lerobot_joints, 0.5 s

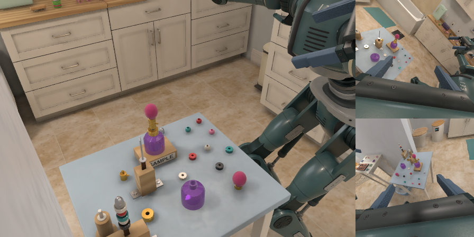R joints 72 56 -20 138 -83 85 38, 347 -135 357, 54 64 -55, 71 -69 -12, 110. L joints 17 72 45 125 -55 91 21, 301 292 381, 52 -69 -51, -62 -71 34, 110. Torso joints 321. Base. Camera 606 738 590, -12 -78 -61, -99 17 -3
{"right_j1.pos": 72.5, "right_j2.pos": 55.6, "right_j3.pos": -19.8, "right_j4.pos": 137.6, "right_j5.pos": -83.1, "right_j6.pos": 84.9, "right_j7.pos": 37.8, "right_grip.pos": 100, "left_j1.pos": 17.2, "left_j2.pos": 72.2, "left_j3.pos": 45.4, "left_j4.pos": 125.4, "left_j5.pos": -55.1, "left_j6.pos": 90.8, "left_j7.pos": 20.6, "left_grip.pos": 100, "t1.pos": 320.8, "forward.pos": 0.0, "left.pos": 0.0, "turn_left.pos": 0.0}

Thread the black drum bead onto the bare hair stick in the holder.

{"right_j1.pos": 72.4, "right_j2.pos": 55.6, "right_j3.pos": -19.8, "right_j4.pos": 137.6, "right_j5.pos": -83.1, "right_j6.pos": 84.9, "right_j7.pos": 37.8, "right_grip.pos": 100, "left_j1.pos": 10.0, "left_j2.pos": 64.3, "left_j3.pos": 44.9, "left_j4.pos": 128.0, "left_j5.pos": -67.8, "left_j6.pos": 95.5, "left_j7.pos": 18.1, "left_grip.pos": 64, "t1.pos": 320.8, "forward.pos": 0.0, "left.pos": 0.0, "turn_left.pos": 0.0}
